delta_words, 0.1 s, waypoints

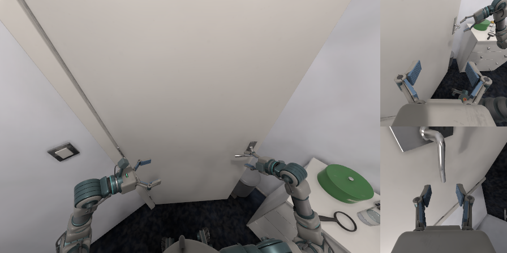R 310 603 373, -38 62 68, 5 75 -66, 56. L -144 494 255, 79 33 52, 55 -1 -83, 96. Base. Camera 1664, 0 69 72, 100 0 0

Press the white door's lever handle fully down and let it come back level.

R left 3 down 4 away 5 L right 0 tipaway 0 B500500500
